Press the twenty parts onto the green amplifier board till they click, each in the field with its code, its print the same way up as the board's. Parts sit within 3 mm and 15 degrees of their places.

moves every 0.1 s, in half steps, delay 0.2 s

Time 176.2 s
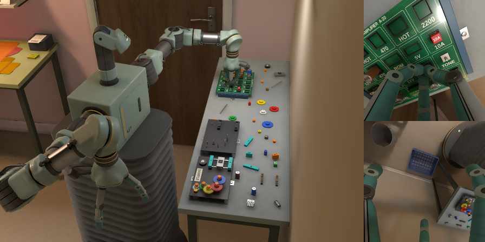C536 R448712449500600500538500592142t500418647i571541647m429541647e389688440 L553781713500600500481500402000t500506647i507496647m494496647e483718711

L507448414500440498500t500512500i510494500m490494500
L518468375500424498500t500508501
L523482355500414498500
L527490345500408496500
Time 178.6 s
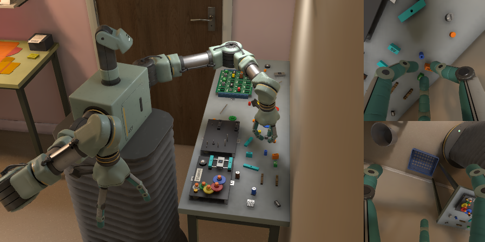C536 R449712448500600500538500592142t500418647i571541647m429541647e389689440 L577769578508600506547491588024t500520647i517490646m483490646e545708637

L504532466496464496500
L503528488
L500516500498490498500
hold
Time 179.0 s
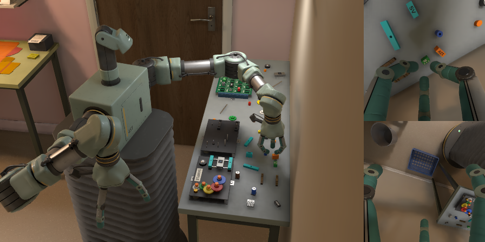C536 R449712448500600500538500592142t500418647i571541647m429541647e389689440 L578772566508599506522492597024t500520647i517490646m483490646e546711628

hold
hold
hold
hold
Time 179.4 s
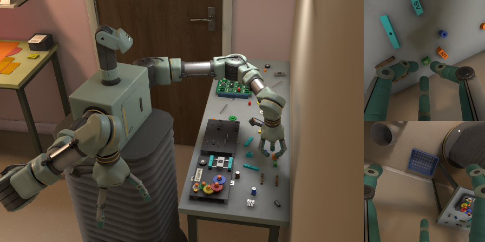C536 R449712448500600500538500592142t500418647i571541647m429541647e389689440 L579774566509599506518493598024t500520647i517490646m483490646e546713628

L498498506
L500498506
L500498506
hold
hold
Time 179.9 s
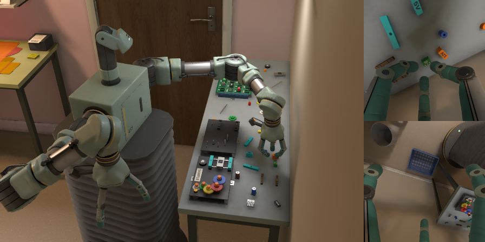C536 R449712448500600500538500592142t500418647i571541647m429541647e389689440 L579774566509599506518493598024t500520647i517490646m483490646e546713628

hold
L500500504500514502500
L502500504498530502500
L504504504498548504500
L506504504496562504500
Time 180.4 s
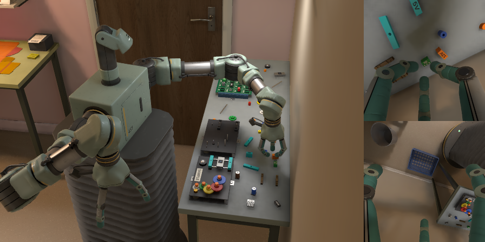C536 R449712448500600500538500592142t500418647i571541647m429541647e389689440 L579774566509599506519493598024t500520647i517490646m483490646e546713629

L506508504496574504500
L508508504494580502500
L508510504494580502500
L506510504494576500500
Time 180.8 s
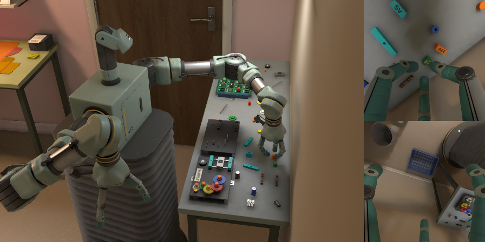C536 R449712448500600500538500592142t500418647i571541647m429541647e389689440 L580776567508600501549495587024t500520647i517490646m483490646e546713630

L504508504494568500500
L502508502494558498500
L500508502496544498500
L498510502498532498500
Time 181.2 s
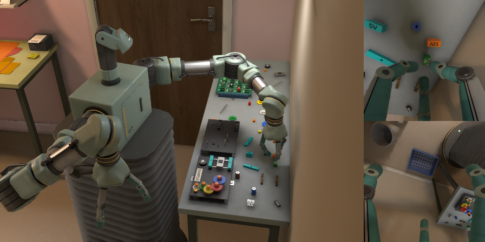C536 R449712448500600500538500592142t500418647i571541647m429541647e389689440 L581777567506600495581498558024t500520647i517490646m483490646e546713633

L498508504498518500500
hold
hold
hold
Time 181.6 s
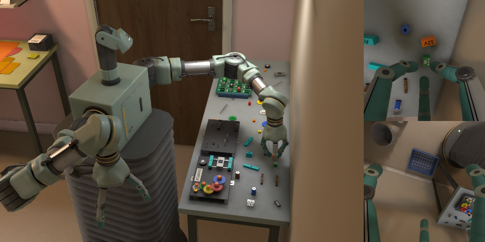C536 R449712448500600500538500592142t500418647i571541647m429541647e389689440 L581779566506600492592498539024t500520647i517490646m483490646e546714634

L506512500500500498500
L510526499
L510536497500502498500
L506534498
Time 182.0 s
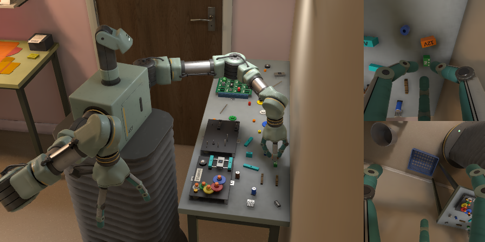C536 R449712448500600500538500592142t500418647i571541647m429541647e389689440 L581780567505599491592498538024t500520647i517490646m483490646e546715635

L502528500
L500520502
hold
hold
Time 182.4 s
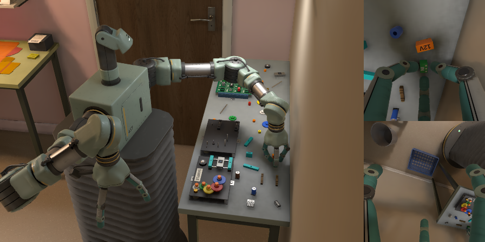C536 R449712448500600500538500592142t500418647i571541647m429541647e389689440 L583786566506599492593498538024t500520647i517490646m483490646e546718633

hold
L498498502t500495499i497502500m503502500
Lt500494499i496502500m504502500
Lt500495500i496502500m504502500
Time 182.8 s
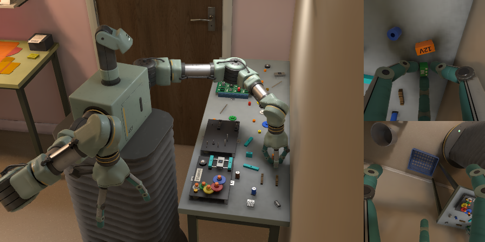C536 R449712448500600500538500592142t500418647i571541647m429541647e389689440 L583787566506599492593498538024t500520647i517490646m483490646e546719633

Lt500496500i496502500m504503500
Lt500499500i498501499m502501499
Lt500496498i494504497m506504497
hold
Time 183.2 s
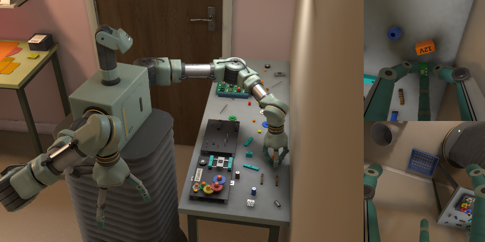C536 R449712448500600500538500592142t500418647i571541647m429541647e389689440 L583787566506599492593498538016t500515647i514491647m486492647e546719633

L498490504t500494498i493505497m507504497
L498480504t500494498
L498466504
L500460502
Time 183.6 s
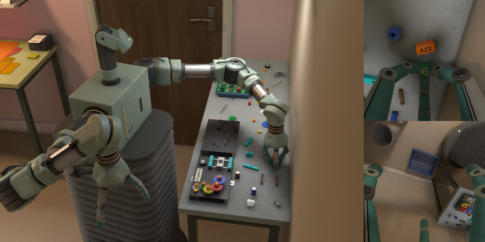C536 R449712448500600500538500592142t500418647i571541647m429541647e389689440 L583787566506599492593498538014t500514647i514492647m487492646e546719633

L500468502i493505496
Lt500494497
hold
hold
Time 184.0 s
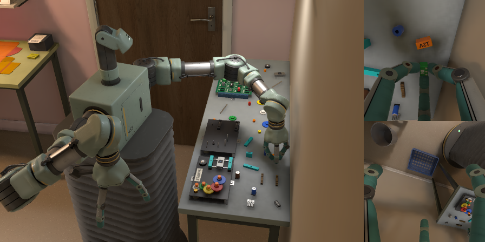C536 R449712448500600500538500592142t500418647i571541647m429541647e389689440 L583782566506599491593497538014t500514647i513492647m487492647e546716633

L493484518
L488472537
L478468571
L470476598
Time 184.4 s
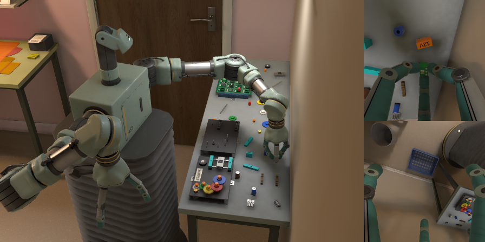C536 R449712448500600500538500592142t500418647i571541647m429541647e389689440 L583781567506599492593498538014t500514647i513492647m487492647e546715634

L463484620502502500500
L460490630
L458492634
L458492636
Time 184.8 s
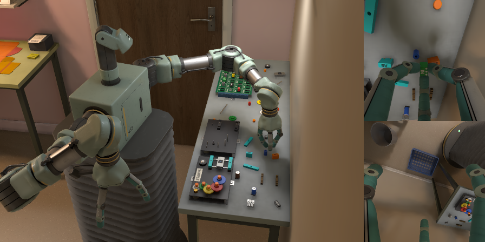C536 R449712449500600500538500592142t500418647i571541647m429541647e389689440 L577777585507599492593497537014t500514647i513492647m487492647e542712653

L458492636502502500500
L458492636
L458492634
L458494634502502500500
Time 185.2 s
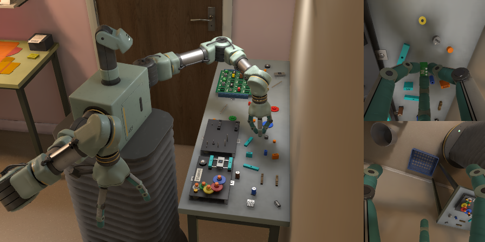C536 R449712449500600500538500592142t500418647i571541647m429541647e389689440 L571776604507599492593497536014t500514647i513492647m487492647e535712668

L458492634
L458492634502502500500
L458492634
L458492634502502500500
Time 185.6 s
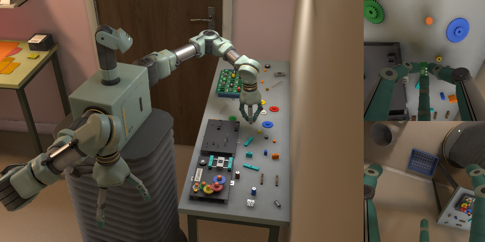C536 R449712449500600500538500592142t500418647i571541647m429541647e389689440 L564775629507600493593496535014t500514647i513492647m487492647e519712690

L458492634
L458492634502502500500
L458492634
L458492634502502500500
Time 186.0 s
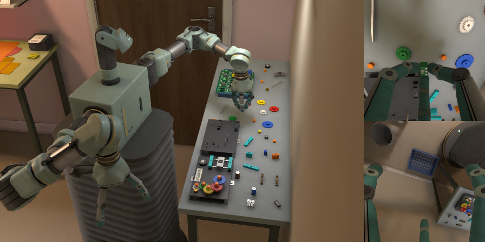C536 R449712449500600500538500592142t500418647i571541647m429541647e389689440 L558774648507600494594496534014t500514647i513492647m487492647e506712700

L456492634
L456492634e406514534
L456492634502502500500e410512529
L458492634e418514523
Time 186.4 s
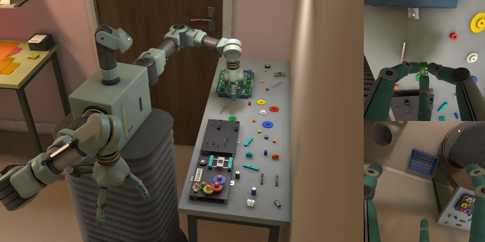C536 R449712449500600500538500592142t500418647i571541647m429541647e389689440 L551773670507600494594496534014t500514647i513492647m487492647e489714709

L460494628504502500500e427508518
L463500620
L468512596
L476526573502502500500
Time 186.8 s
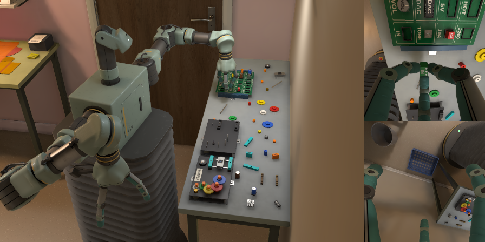C536 R449712449500600500538500592142t500418647i571541647m429541647e389689440 L545772692507600495594495533014t500514647i513492647m487492647e475716714

L483536541
L493536520
L496526506
hold
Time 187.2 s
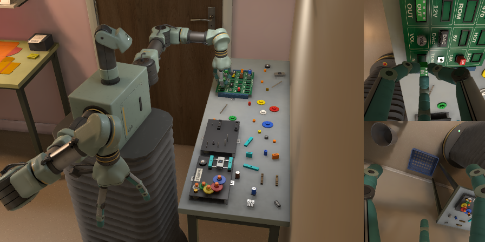C536 R449712449500600500538500592142t500418647i571541647m429541647e389689440 L541777703506600496595495532014t500514647i513492647m487492647e468716715

L498502500
hold
hold
hold
hold
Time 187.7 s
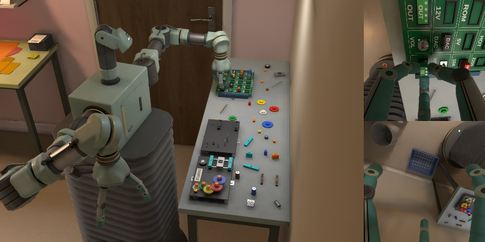C536 R449712449500600500538500592142t500418647i571541647m429541647e389689440 L541780704506600496595495532014t500514647i513492647m487492647e468717715

L498498498
L498496496
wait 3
L498502502496500502500
L496506502492500502500
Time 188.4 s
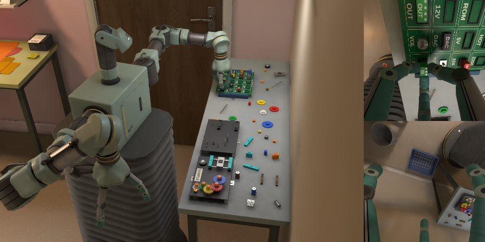C536 R449712449500600500538500592142t500418647i571541647m429541647e389689440 L541779703506600496595495532014t500514647i513492647m487492647e468717715

L496508502492500502500
L498506502
L498504502
L498504500
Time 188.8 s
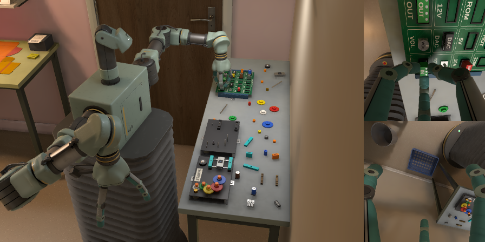C536 R449712449500600500538500592142t500418647i571541647m429541647e389689440 L541781704505600493595497532014t500514647i513492647m487492647e468717715

L498504500
hold
L498500500
hold
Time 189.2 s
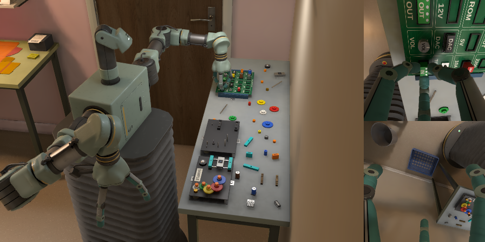C536 R449712449500600500538500592142t500418647i571541647m429541647e389689440 L541782704505600492595497532014t500514647i513492647m487492647e468717715

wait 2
Lt500495498i495504498m504503498
Lt500498499i498501499m502501499
Lt500501500i501500500m499500500
Lt500502500i502499500m498499500
Lt500503500i503498500m497498500
Lt500503500i503498500
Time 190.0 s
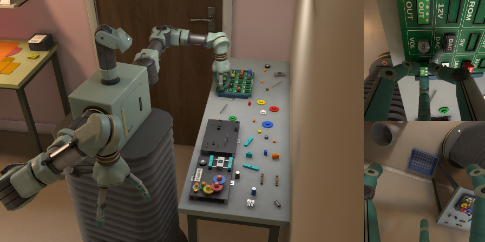C536 R449712449500600500538500592142t500418647i571541647m429541647e389689440 L541782704506600492595497532015t500515647i514492647m487492647e468717715

hold
hold
L498496500
L498488500
L498480500t500499500m501501500
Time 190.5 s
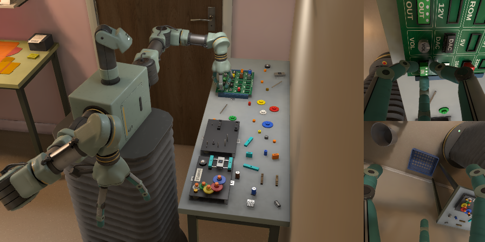C536 R449712449500600500538500592142t500418647i571541647m429541647e389689440 L541782704505600492595497532023t500519647i517490646m484490647e468717715

L498476500t500495498i496503498m505503498
L498476500500500502500t500496500i497502500m503502500
L498480500502500502500t500495500i497502500m504503500
L498486500504500504500t500496501i498501501m503502501
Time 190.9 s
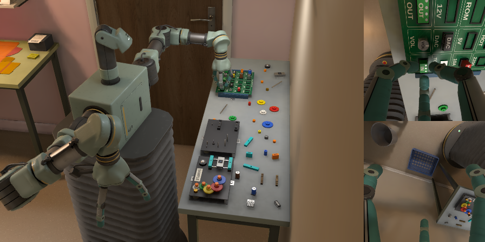C536 R449712449500600500538500592142t500418647i571541647m429541647e389689440 L541779704506600492595497532018t500516646i516491646m486492646e468717715

L498490500506500504500t500495500i497502500m504502500
L500492500508500504500t500495500i496502500m505503500
L500496500508500504500t500494500i496502500m505503500
L498498500508500504500t500495500i496502500m505503500
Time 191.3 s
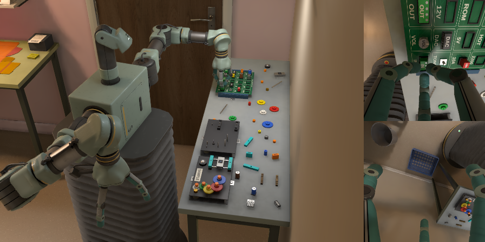C536 R449712449500600500538500592142t500418647i571541647m429541647e389689440 L541778704503600494595499532009t500511647i513493646m489494647e469715715

L498502502508500504500t500496500i496502500m505503500
L498504502i496503500
L498506502504500502500i496503500
L498510500i495503500e504508498
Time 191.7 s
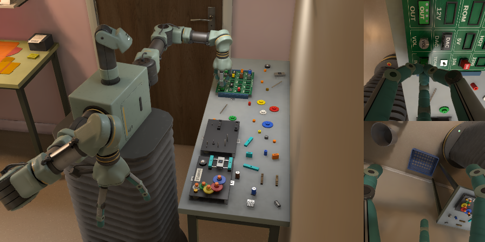C536 R449712449500600500538500592142t500418647i571541647m429541647e389689440 L541778704501600499595500532001t500507648i509495647m493496648e471715715

L498512500t500494497i496502497m507504496
L498516500i496502497
L498522500
L498528502t500492496i492505495m509506494
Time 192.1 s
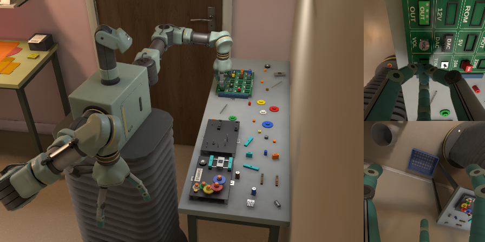C536 R449712449500600500538500592142t500418647i571541647m429541647e389689440 L541779704500600500595500532000t500507648i507496647m494496648e471715715

L498532504
L496536504
hold
L496534506
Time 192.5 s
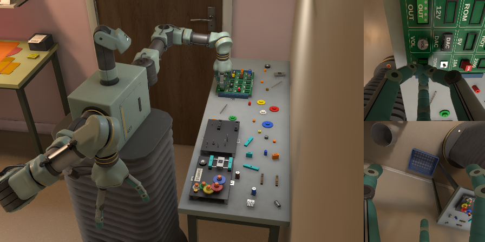C536 R448712448500600500538500592142t500418647i571541647m429541647e389689440 L541780703501600500595499532000t500505646i507495646m495495646e472716714

hold
hold
L494514506
L494492506m508507496
L496466504500498504500t500500499i497502498m503504498
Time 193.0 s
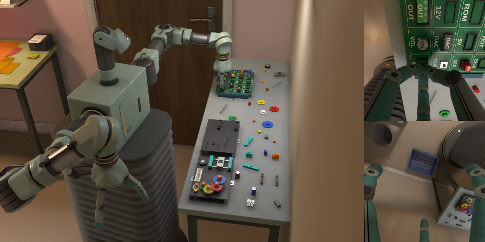C536 R448712448500600500538500592142t500418647i571541647m429541647e389688440 L541780703502600500595499532000t500505646i507495646m495495646e472716714

L496444494500494502500t500510500i506497500m493498500
L499438452500486500500t500517500i512493500m486493499e510496497
L500452410500480500500t500515500i512493501m486493500e522502495
L504472372500476500500e543504491
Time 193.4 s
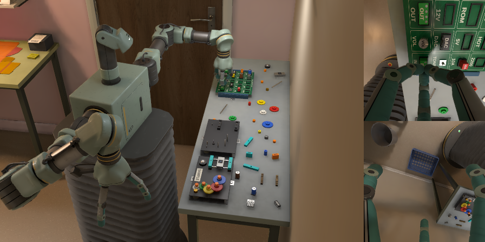C536 R449712449500600500538500592142t500418647i571541647m429541647e389689440 L541775704500600500594500533004t500510647i509495646m492495646e472714715

L507488358500474500500e557502485
L507498352500472500500e569498480
L507500352500472500500e578496475
L505500352498472500500
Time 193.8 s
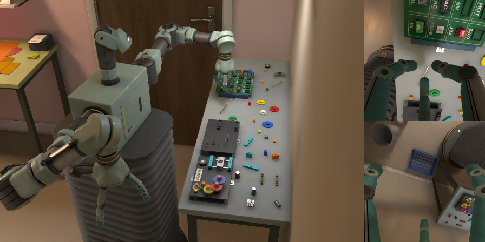C536 R449712449500600500538500592142t500418647i571541647m429541647e389689440 L542771684500600500589500546030t500523647i520489647m480489647e477715713

L505500352498472500500
L505498352498472500500
L505498352498472500500
L505500352498472500500
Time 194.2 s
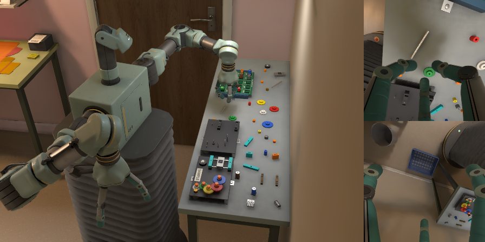C536 R449712449500600500538500592142t500418647i571541647m429541647e389689440 L544771660500600500581500559030t500523647i520489647m480489647e491714709

L505500352498472500500
L507500352500472500500e616486407
L505500352500472500500
L505500352500472500500
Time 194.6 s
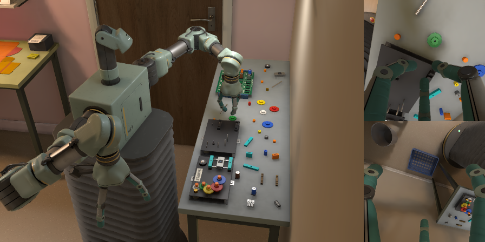C536 R449712449500600500538500592142t500418647i571541647m429541647e389689440 L545771635500600500570500571030t500523647i520489647m480489647e509712699

L505498352498472500500
L505500352498472500500
L507500354498472500500
L505500354498472500500
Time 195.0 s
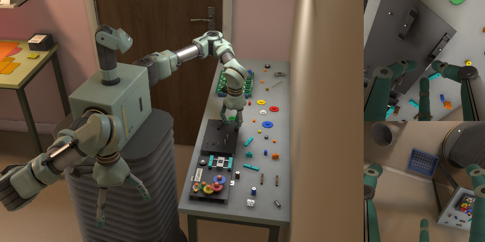C536 R449712449500600500538500592142t500418647i571541647m429541647e389689440 L546772611500600501559499581030t500523647i520489647m480489647e527710681

L507498354498472500500
L505500352498472500500
L507500352498472498500
L505500354500472498500
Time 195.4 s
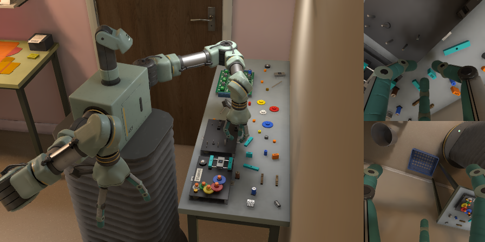C536 R449712448500600500538500592142t500418647i571541647m429541647e389689440 L547772586500600500545500589030t500523647i520489647m480489647e540712659

L507498354500472498500
L507498354498474500500
L507500354498474500500
L507500356498474500500
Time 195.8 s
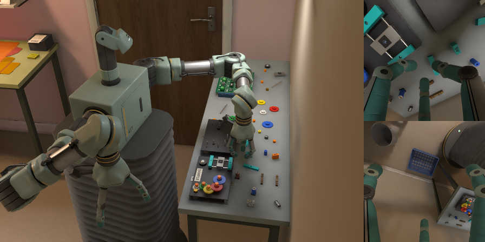C536 R449712448500600500538500592142t500418647i571541647m429541647e389689440 L549772562500600501530499595030t500523647i520489647m480489647e546714635

L507500356498472498500
L507500358498472498500
L504502362498474498500
L504504376498476500500
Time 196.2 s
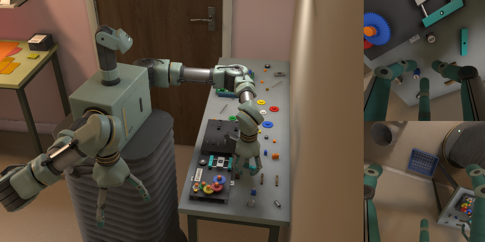C536 R449712448500600500538500592142t500418647i571541647m429541647e389689440 L550773537500600501515499599030t500523647i520489647m480489647e545715610

L502510394498480500500
L502524430498484498500
L502534462498488498500
L501530488
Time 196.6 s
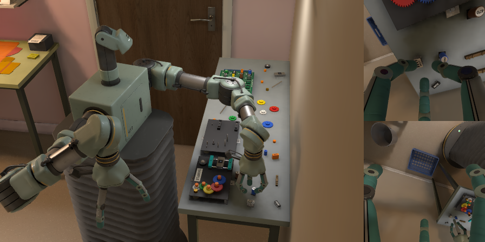C536 R449712448500600500538500592142t500418647i571541647m429541647e389689440 L551774516499600500502500600030t500523647i520489647m480489647e539715588

hold
hold
L498498502500500500500
hold
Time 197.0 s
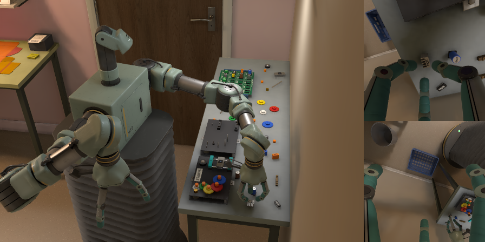C536 R449712448500600500538500592142t500418647i571541647m429541647e389689440 L551779513500600500498500600030t500523647i520489647m480489647e536719583

hold
hold
L502510508500496500500
L503524510500492500500
L501536510500492500500
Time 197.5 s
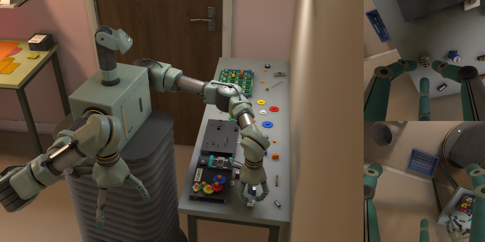C536 R449712448500600500538500592142t500418647i571541647m429541647e389689440 L551779513500600500498500600030t500523647i520489647m480489647e536719582

L502536506
L500530504
L498522502
L498512502
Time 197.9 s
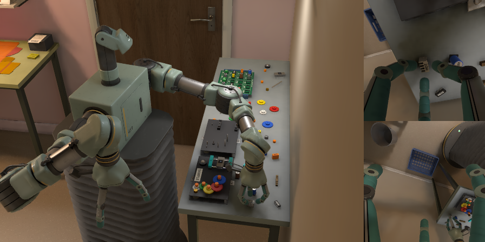C536 R449712448500600500538500592142t500418647i571541647m429541647e389689440 L552784514500600500494500600030t500523647i520489647m480489647e536722583

hold
hold
Lt500495500i495502500m504502500
Li495503500m505503500
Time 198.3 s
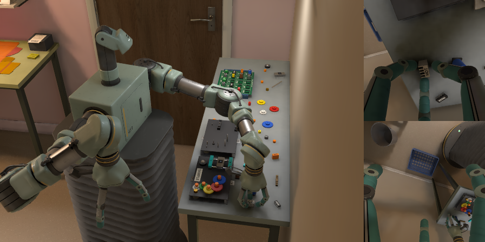C536 R449712448500600500538500592142t500418647i571541647m429541647e389689440 L552787514500600500494500600030t500523647i520489647m480489647e536724583

Lt500494500i495503500
Lt500494500i495503500m505503500
Lt500495500i494503500m505503500
Lt500498499i498501499m502501499
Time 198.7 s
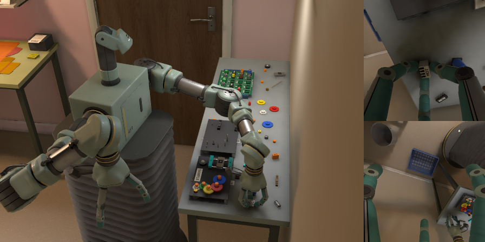C536 R449712448500600500538500592142t500418647i571541647m429541647e389689440 L552787514500600500494500600020t500518647i516491647m484491647e536724583

Lt500496497i494504496m506503496
Lt500494496i492506494m508504495
L498496504t500494497i493505495m507504496
L498488504i494505497m505504498
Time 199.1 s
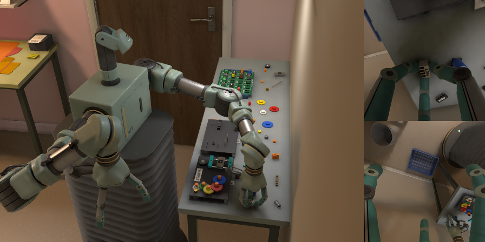C536 R449712448500600500538500592142t500418647i571541647m429541647e389689440 L552787514500600500494500600018t500516647i514491647m485492647e536724583

L498478504
L498466502
L498460502
L498468502
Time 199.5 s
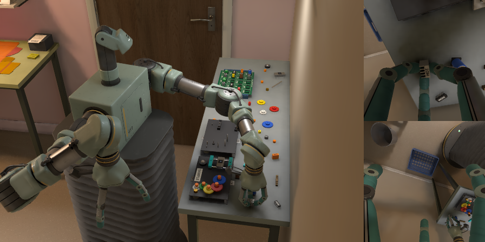C536 R449712448500600500538500592142t500418647i571541647m429541647e389689440 L552786514500600500494500600016t500516646i513492646m487492646e536723583

hold
hold
L500496504
hold
